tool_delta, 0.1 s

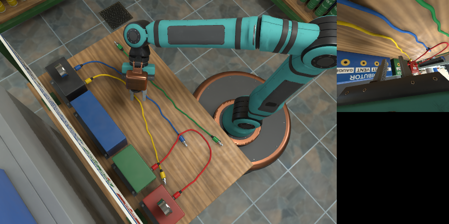R -38 917 369, -1 70 -71, 100 1 -1, 32. Camera 990, 7 94 32, 100 -8 0

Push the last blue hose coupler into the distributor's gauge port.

R473555527481500482498
